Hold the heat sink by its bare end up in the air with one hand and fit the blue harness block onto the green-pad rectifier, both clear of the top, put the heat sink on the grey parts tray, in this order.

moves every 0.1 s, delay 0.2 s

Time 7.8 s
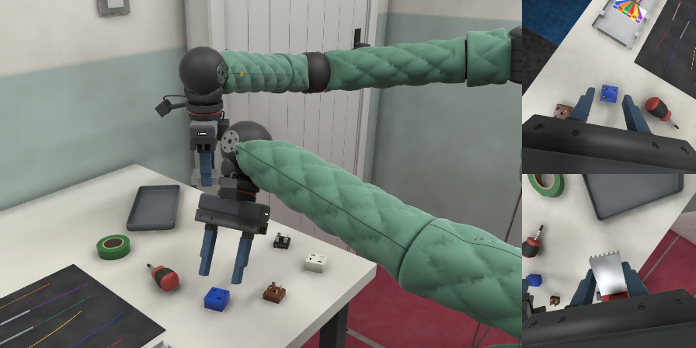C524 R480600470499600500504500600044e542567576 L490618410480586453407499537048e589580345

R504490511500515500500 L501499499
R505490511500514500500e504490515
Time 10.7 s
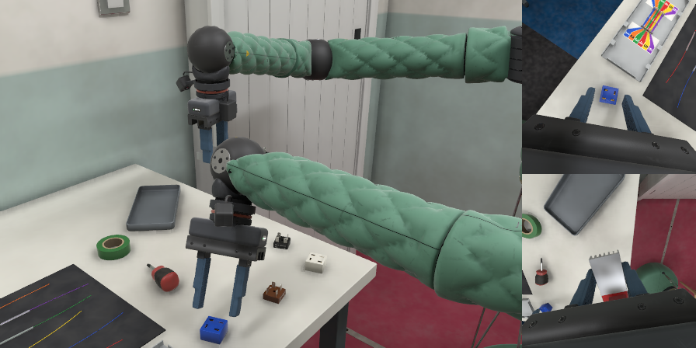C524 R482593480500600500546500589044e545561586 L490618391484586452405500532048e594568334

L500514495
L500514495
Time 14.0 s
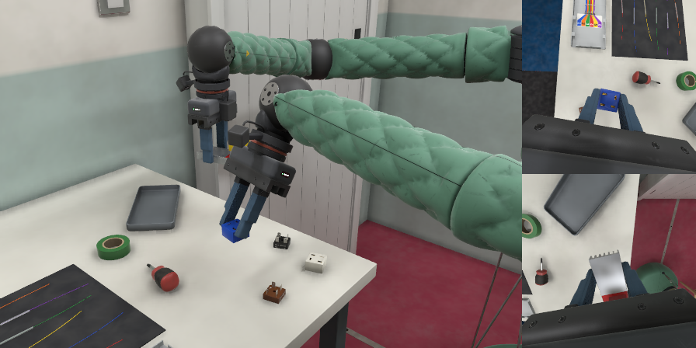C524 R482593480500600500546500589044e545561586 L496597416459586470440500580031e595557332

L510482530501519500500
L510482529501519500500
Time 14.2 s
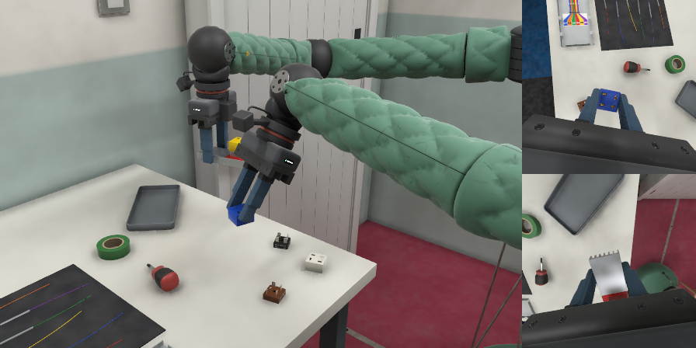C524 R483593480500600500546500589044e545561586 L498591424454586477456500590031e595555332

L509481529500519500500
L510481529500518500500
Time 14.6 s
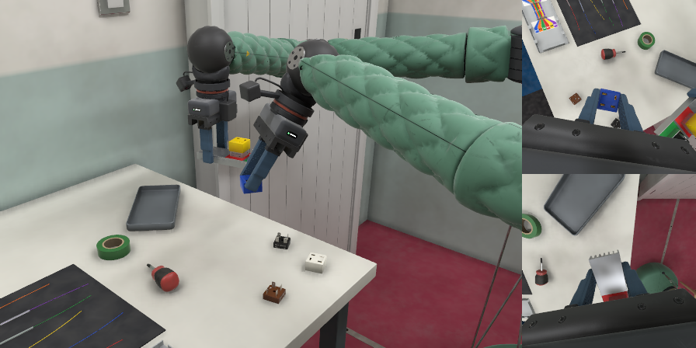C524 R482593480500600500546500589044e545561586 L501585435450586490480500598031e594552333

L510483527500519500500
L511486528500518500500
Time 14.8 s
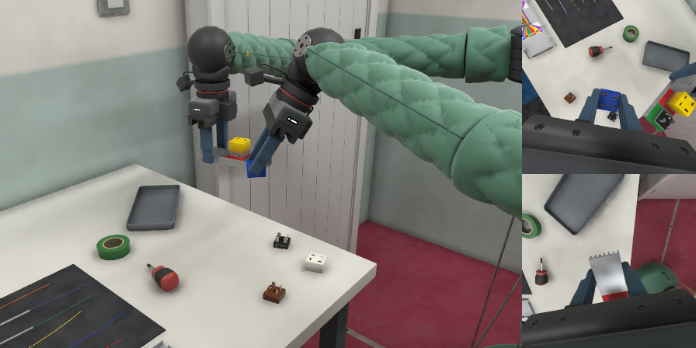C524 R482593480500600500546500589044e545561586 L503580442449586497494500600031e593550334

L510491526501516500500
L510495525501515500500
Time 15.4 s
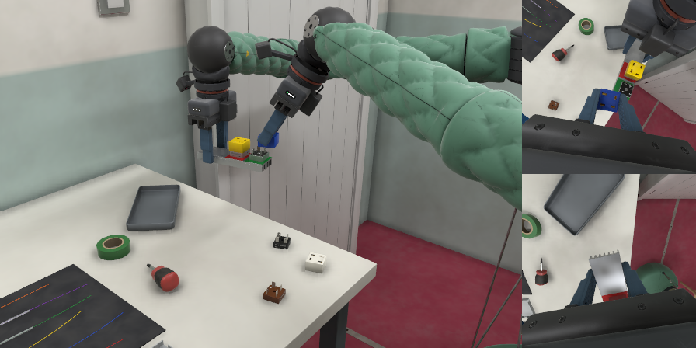C524 R482593480500600500546500589044e545561586 L509575460452586516531500595031e589549339

L505502510500506500500
L503501505500504500500
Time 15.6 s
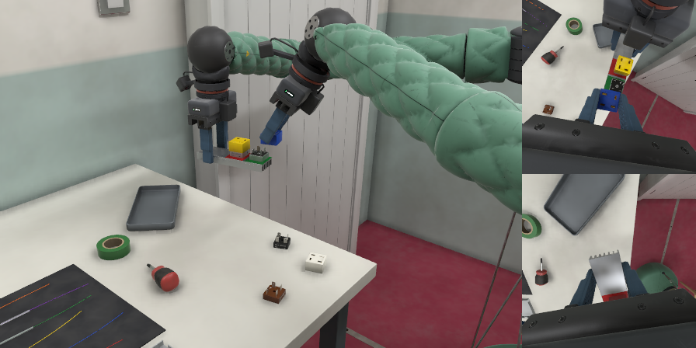C524 R482593481500600500546500589044e545561586 L510575465454586520540500592031e588550340

hold
hold
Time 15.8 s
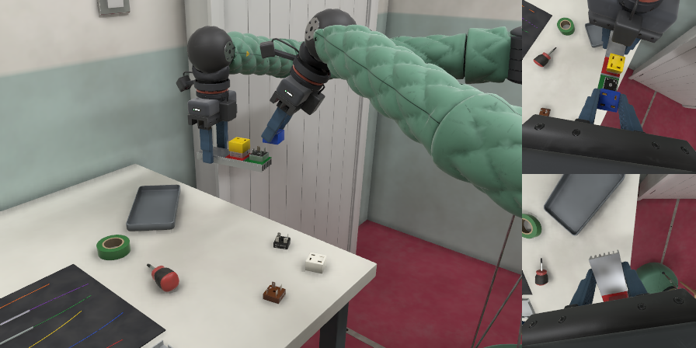C524 R482593480500600500546500589044e545561586 L511576467455586522544500590031e588551341

L496501501
L490503504500499501500
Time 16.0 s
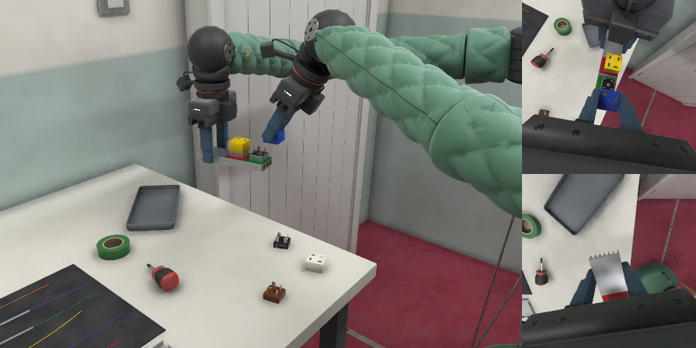C524 R482593480500600500546500589044e545561586 L511576468455586523546500589031e588551341

L487505506
L486506507
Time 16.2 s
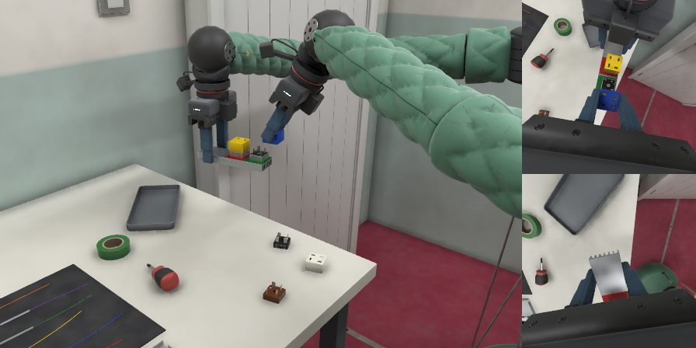C524 R483593480500600500546500589044e545561586 L510576468455586523546499589031e587551342

L491507504
L497507501
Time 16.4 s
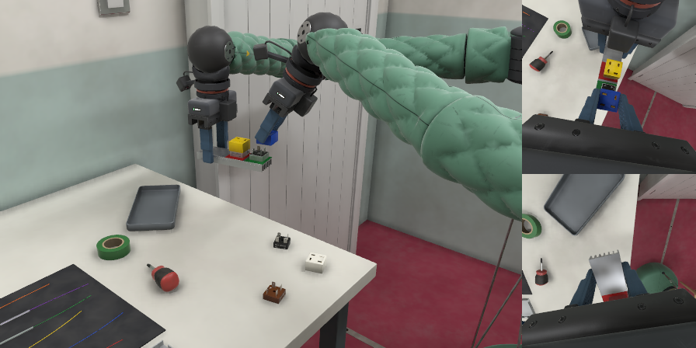C524 R482593481500600500546500589044e545561586 L507577469455586523545500589031e586552344

L501505499e496502507
L502502499e496499506
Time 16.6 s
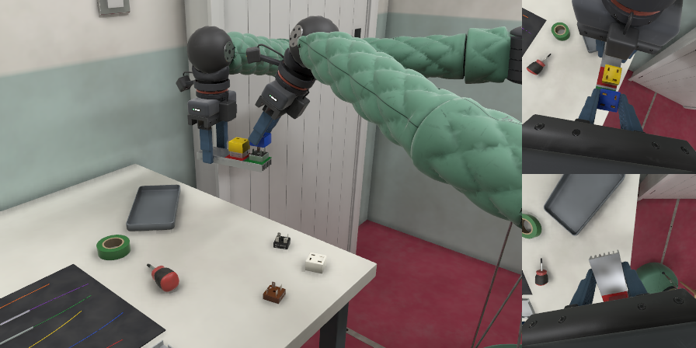C524 R482593481500600500546500589044e545561586 L504579471455586523545500589031e585553345

L501501499
L501503499
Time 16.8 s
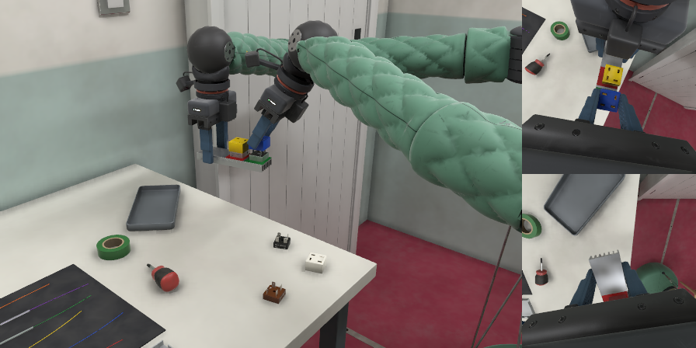C524 R482593480500600500546500589044e545560586 L504581471455586523545500589031e585553345

hold
L502501499
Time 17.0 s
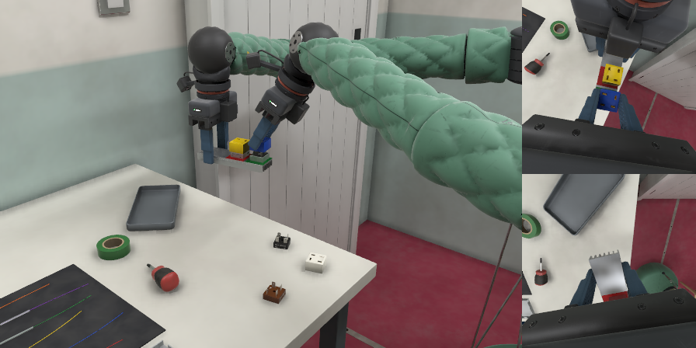C524 R483593481500600500546500589044e545562586 L504581471454586523545500589031e585553345

hold
hold
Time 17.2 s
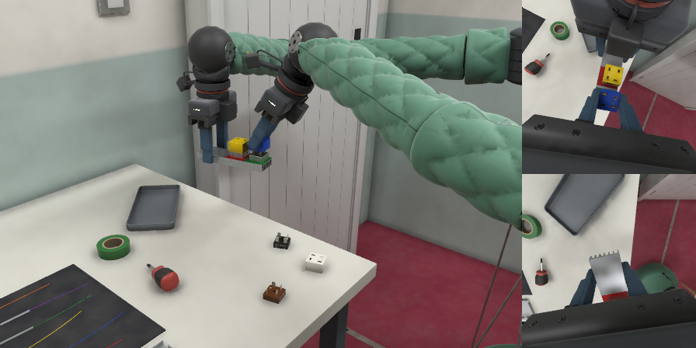C524 R482593481499600500545500589044e545561586 L504581471454586523545500589031e585553345

L501500499
L501500500500500500540
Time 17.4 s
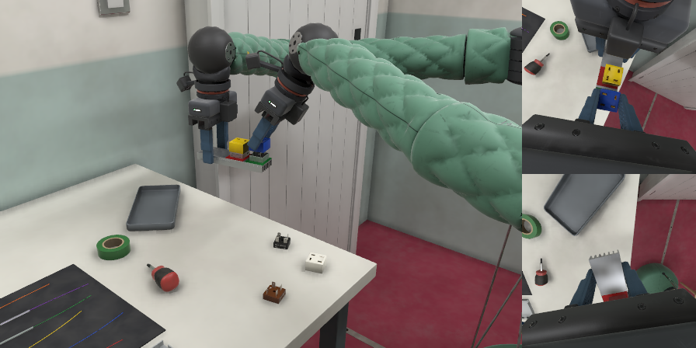C524 R483593480499600500546500589044e545561586 L504581471454586523545500589031e585553345

L501500500500500500540
L501500499500500500540
L501499499500500500540
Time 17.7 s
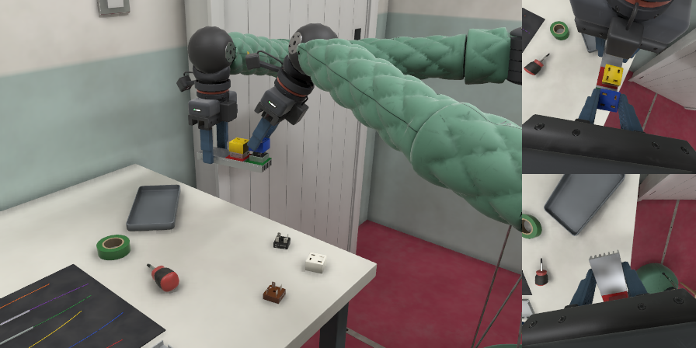C524 R482593480499600500545500589044e545561586 L504581471454586523545500589031e585553345

L501499499500500500540
L501499499500500500534
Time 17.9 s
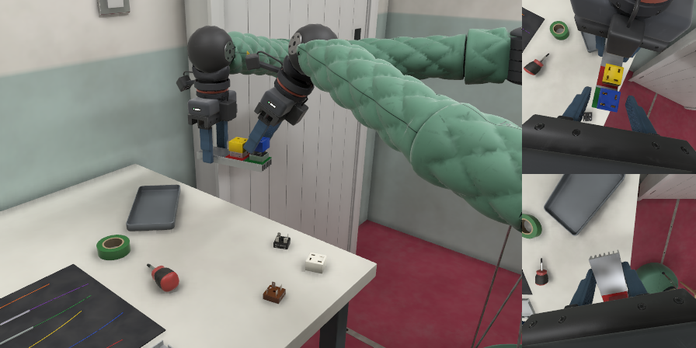C524 R482593481500600500546500589044e545561586 L504582471454586523545500589070e585553345

hold
hold
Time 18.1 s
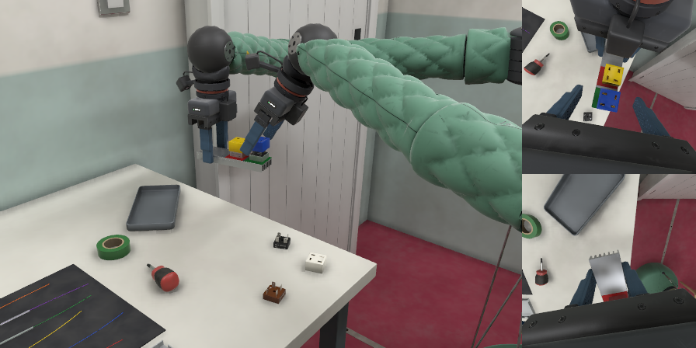C524 R482593480500600500546500589044e545561586 L504582471454586523545500589097e585553345

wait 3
L501496499502501498500
L501494499504501496500
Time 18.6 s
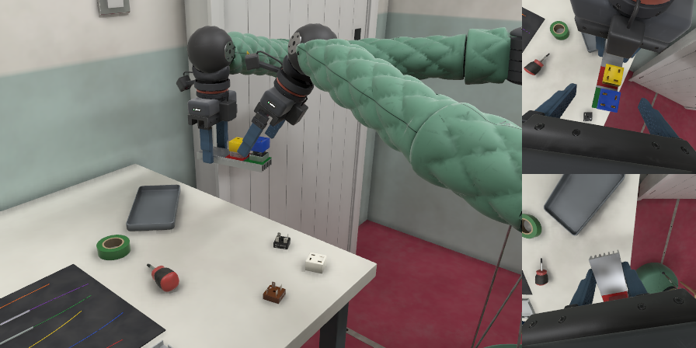C524 R482593480500600500546500589044e545561586 L504582471454586523545500589105e585553345

L500497498508502494500
L500501497511504491500
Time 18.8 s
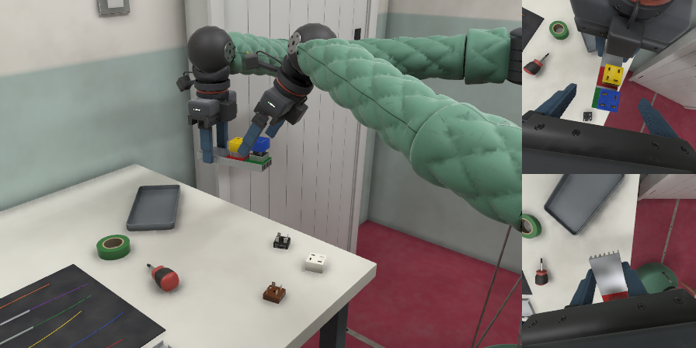C524 R482593480500600500546500589044e545561586 L504581471455586524545499589105e585553345

L499504497512505489500
L499505499513505488500
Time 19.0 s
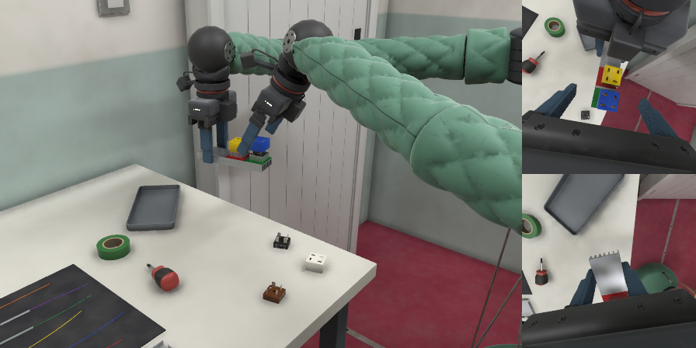C524 R483593481500600500546500589044e545561586 L504580470461587531547489588105e586557344

L500505500514505488500
L500505499514505488500
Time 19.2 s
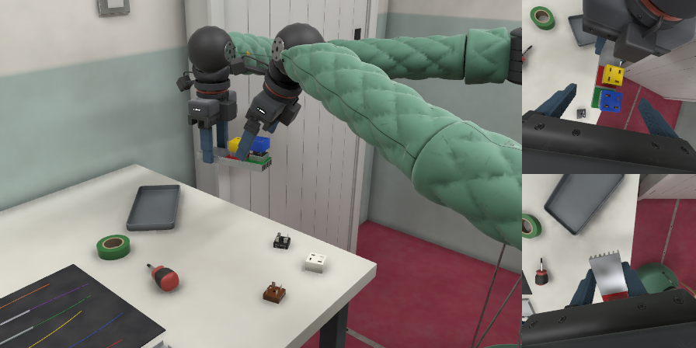C524 R482593480500600500546500589044e545561586 L503581470468587539548480585105e587560343

L501505499514505488500
L502505500514505487500
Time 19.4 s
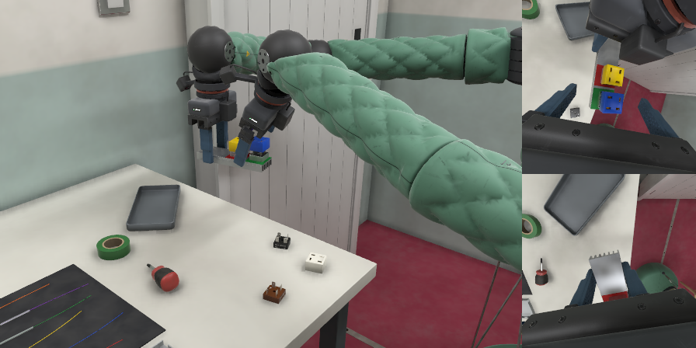C524 R482593481500600500546500589044e545561586 L503582470478585549549467581105e587565343

L502504501514505487500
L502504501514505488500
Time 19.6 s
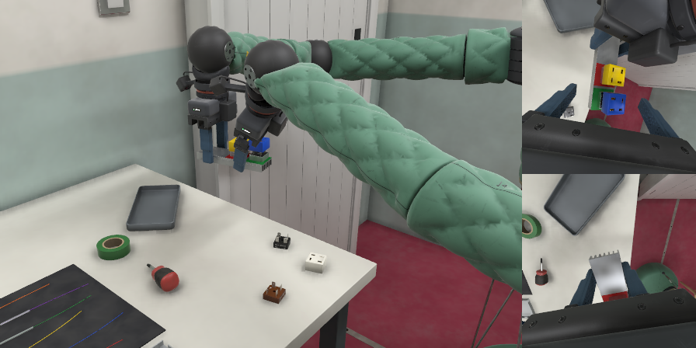C524 R482593481500600500546500589044e545561586 L503584470488581558548454575105e588571343

L503505501514505488500
L503503501514505488500
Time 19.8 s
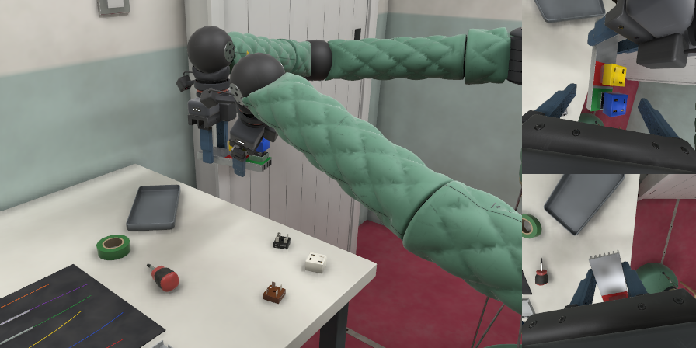C524 R482593480500600500546500589044e545561586 L503584470498575566546442567105e588576344

L503502502514505488500
L504503503514505488500
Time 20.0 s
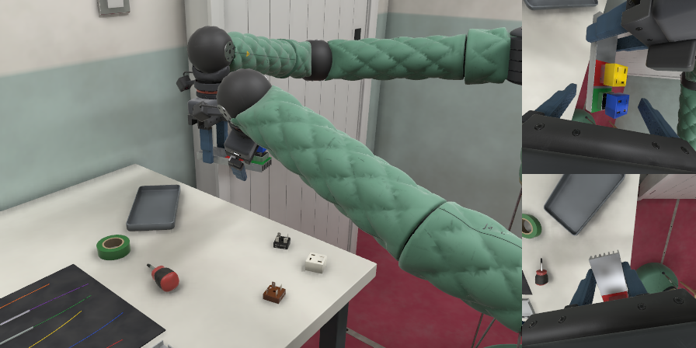C524 R482593480500600500546500589044e545561586 L503586471507567574542431559105e589582346

L505503503514505487500
L505501502513504488500
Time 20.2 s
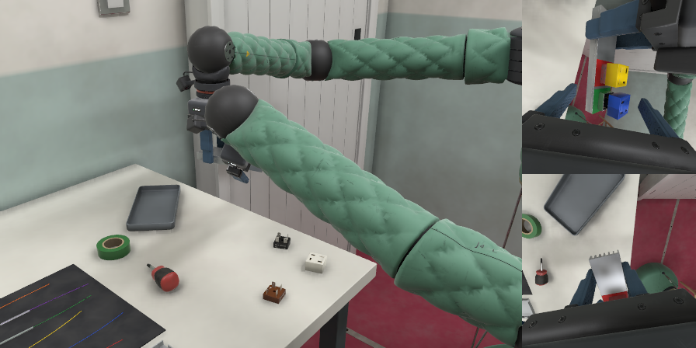C524 R482593480500600500546500589044e545561586 L504586471516558580538422549105e589588348

L505500503513505488500
L505500503514505488500
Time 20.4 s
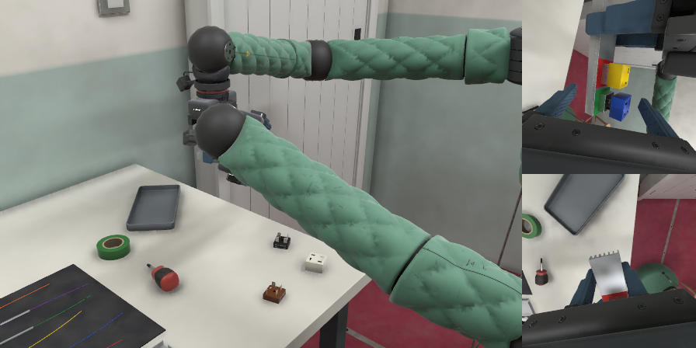C524 R482593480500600500546500589044e545561586 L504587472524547585531413539105e589594351

L505500503514505487500
L506499502514505487500
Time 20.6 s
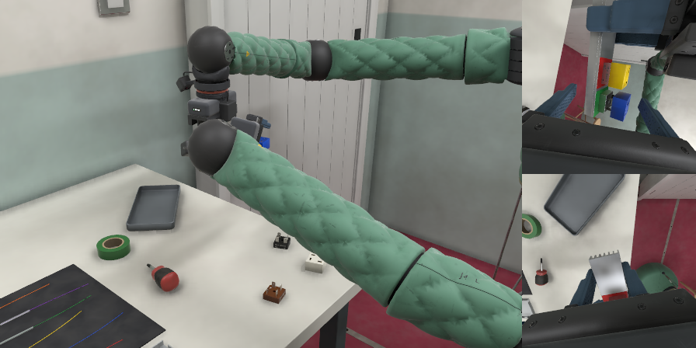C524 R482593480500600500546500589044e545561586 L505587473531536588524408530105e590599354

L505498502513504489500
L505498502511504491474
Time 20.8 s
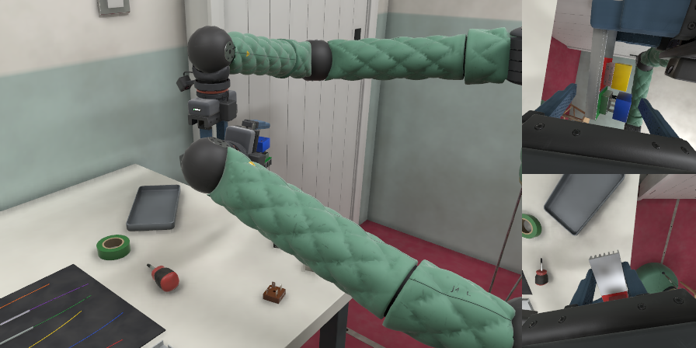C524 R482593480500600500546500589044e545561586 L506587473537523590516403519105e590604358

L504498501508503493500
L503498500505502496500
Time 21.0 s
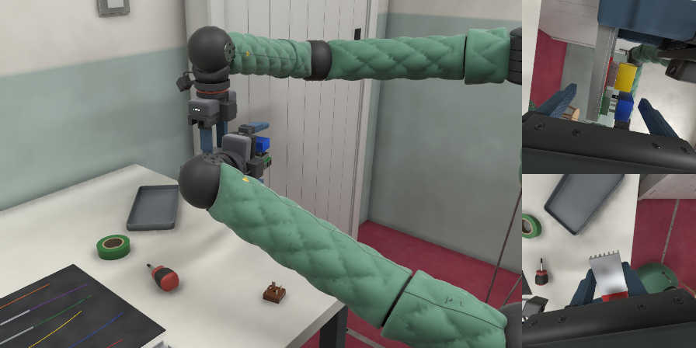C524 R482593480500600500546500589044e545561586 L507587474541511590508401508105e591609361

L503499500503501498500
hold
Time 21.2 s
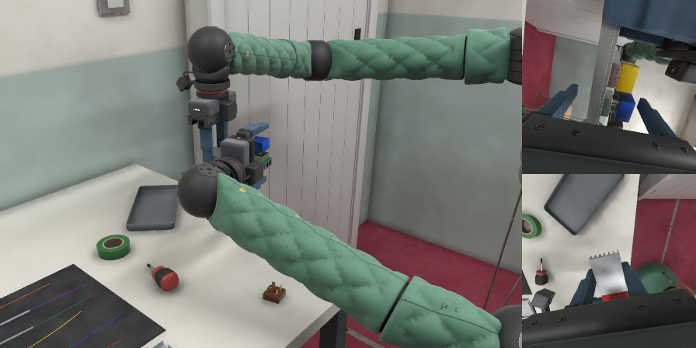C524 R482593481500600500546500589044e545561586 L507587474544503590502400502090e591612364

hold
L501499499500500500460
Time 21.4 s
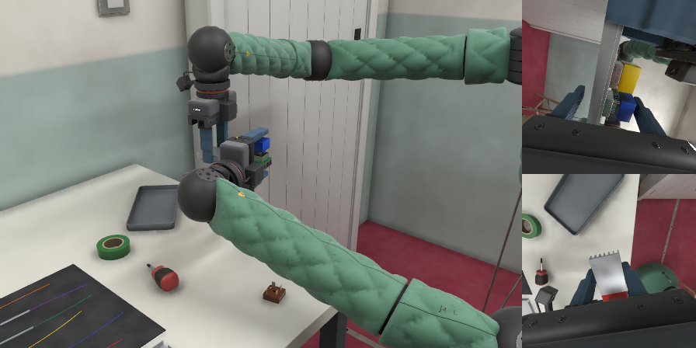C524 R482593480500600500546500589044e545561586 L508587475545500589501400500079e591613365

L501499499500500500460
L501500499500500500460
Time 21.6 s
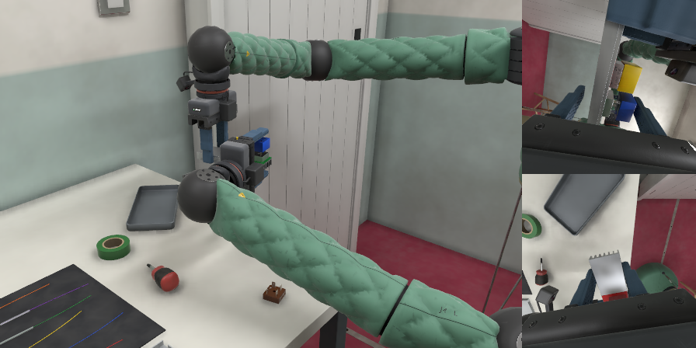C524 R482593480500600500546500589044e545561586 L508587475545500589500400499079e591614365

L501499499500500500460
L501499500500500500460
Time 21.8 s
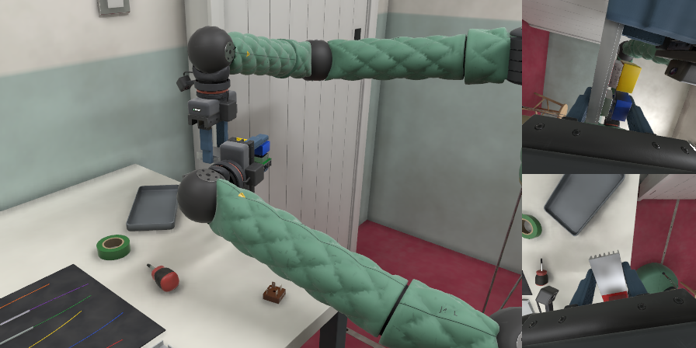C524 R482593481500600500546500589044e545561586 L508587474545500589500400499051e591614365

L501499500500500500460
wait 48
L501497499504500507500
L501496499506500512500
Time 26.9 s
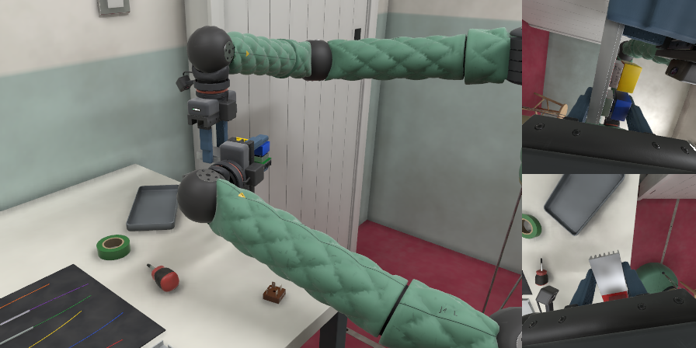C524 R482593481500600500546500589044e545561586 L508587474545500589500400499050e591614365

L501497500502500505500
L501499500497500494500
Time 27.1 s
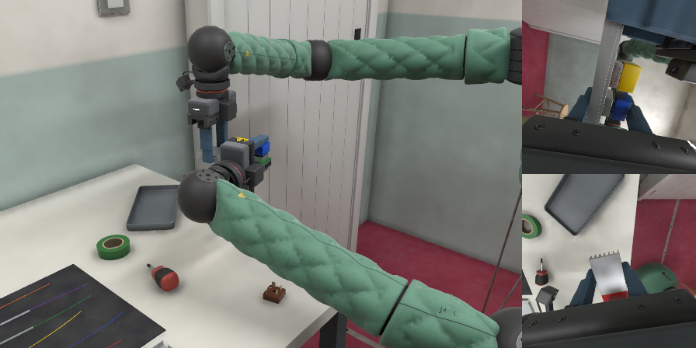C524 R482592481499600500545500589044e545561586 L508587474545500589503400498050e591614365

L501502500493500487500
L501503499493500485460
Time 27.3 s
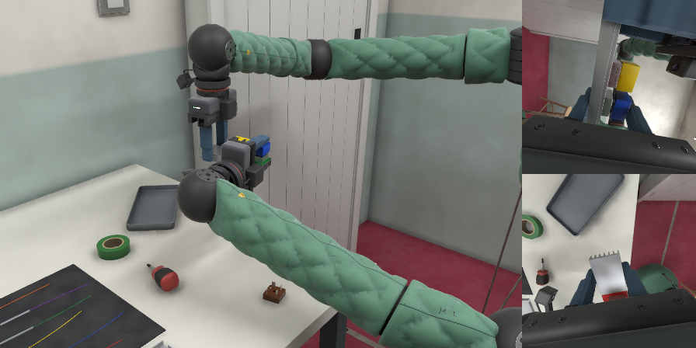C524 R482592481499600500545500589044e545561586 L508587474545500589506400497050e591614365

L501502499498500495460
R501495499501501502490 L501500499503499507460
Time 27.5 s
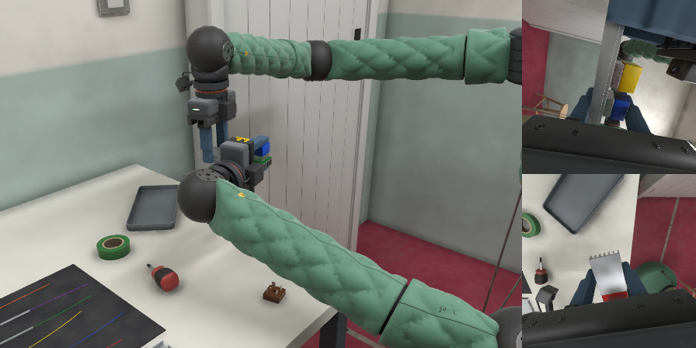C524 R483593481502600499545500589044e545562585 L508587475545500589498400501047e591613364

R501495499500501501490 L501497500507499514460
R502498499500500500490 L502495500507500514500
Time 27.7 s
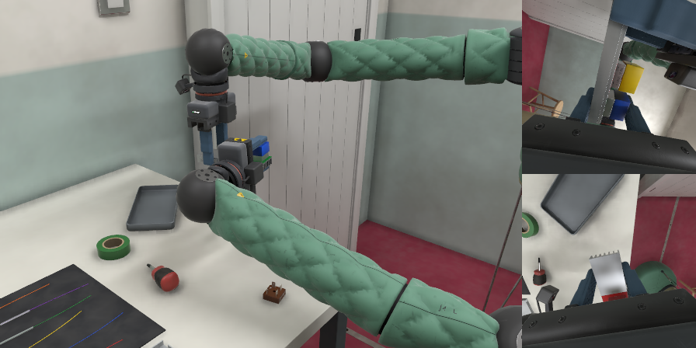C524 R482594481501600500545500589044e545562585 L508587474545500589495400502047e591613364

L501496500503500505500
L501499500498500494500
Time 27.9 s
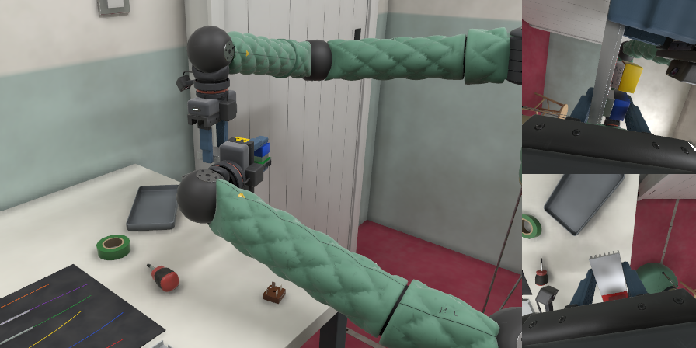C524 R482592481500600500546500589044e545561585 L508587474545500589503400499047e592614365

L501501500494500488500
L501503500493500486500
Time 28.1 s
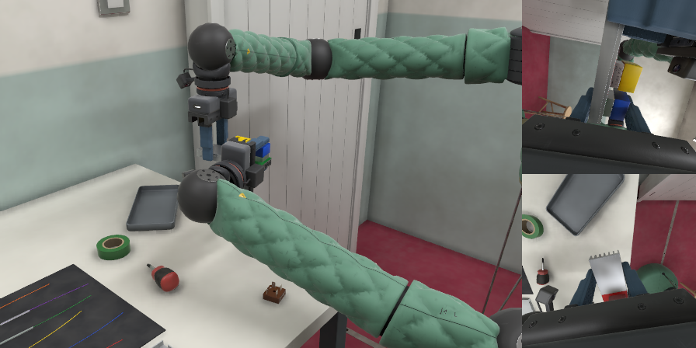C524 R482592481500600500546500589044e545561585 L508587474545500590504400498047e592614365

R501497499 L501502500497500495500
L501500500502500505500
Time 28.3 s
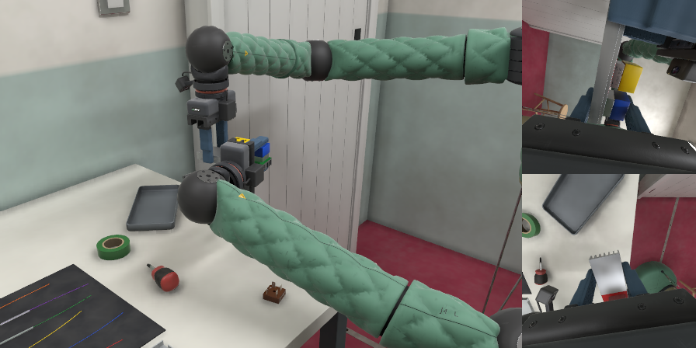C524 R483593480502600500545500589044e545562585 L508587474545500590499400500047e592613364

L502497500506500512500
L502495500507500514500
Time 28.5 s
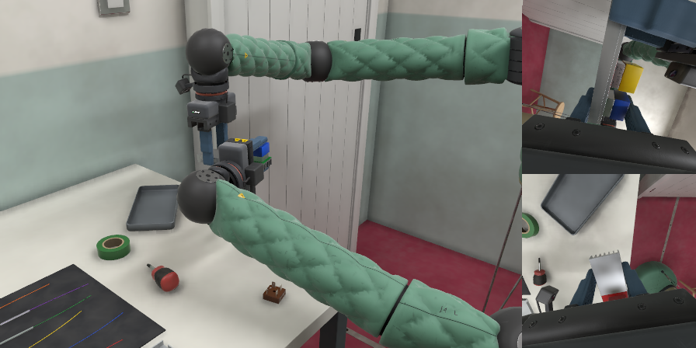C524 R482593481500600500545500589044e545561586 L508587474545500590497400501047e591613364

L501497500503500505500
R502503499499501498500 L501499500497501495500
